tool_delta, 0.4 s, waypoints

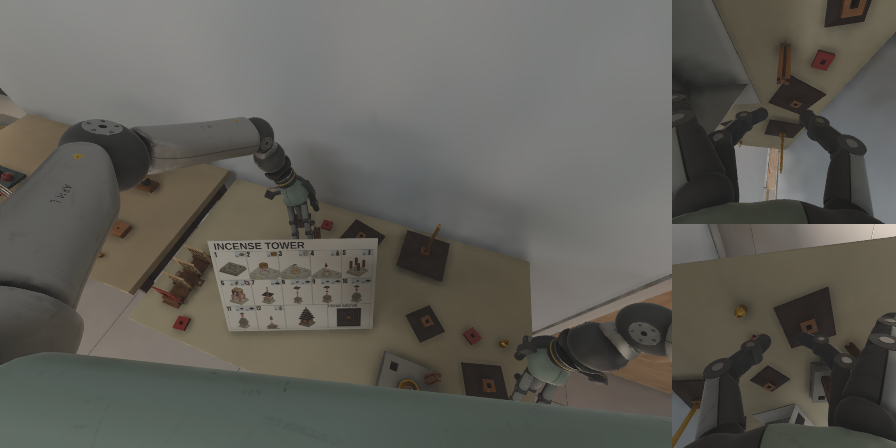R 437 731 96, -1 100 0, -36 0 -93, 30, tips 0 -25 145, 23 101 131, 0 23 146, -23 100 131. L -70 675 505, 40 91 -8, 18 1 98, 37, tips 0 28 145, 23 -103 129, 0 -26 146, -23 -102 129. Base. Camera 845, 0 82 57, 100 0 0

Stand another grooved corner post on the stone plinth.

R500500500500500500501t500500500i500502498m500500500r500503497 L518496547499499500501t500499499i500500500m500500500r500500500 B500500500
